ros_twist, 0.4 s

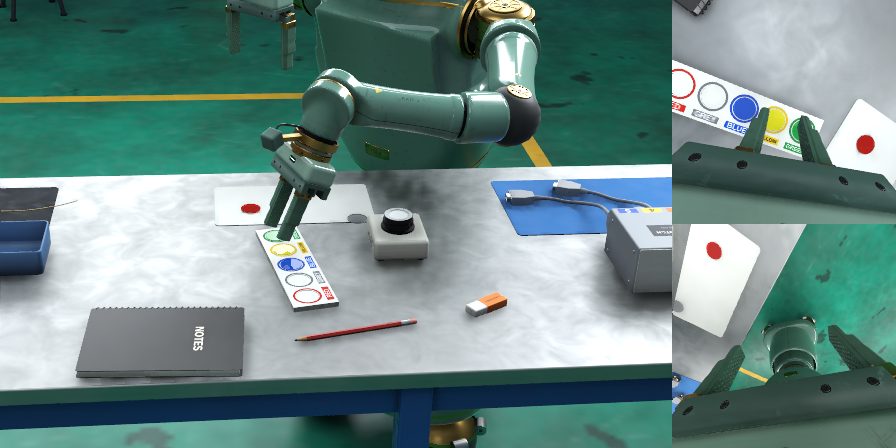R 462 -39 200, 0 0 -100, 0 -100 0, 110. L 694 209 46, 37 -18 -91, -42 -91 1, 38. Camera 1820 1204 839, -70 -55 -46, -63 78 3

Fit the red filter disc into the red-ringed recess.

right_twist: {linear: {x: 0.000, y: 0.000, z: 0.000}, angular: {x: 0.00, y: 0.00, z: 0.00}}
right_gripper: {position: 0.110}
left_twist: {linear: {x: -0.096, y: -0.175, z: 0.036}, angular: {x: -0.01, y: -0.01, z: 0.17}}
left_gripper: {position: 0.038}
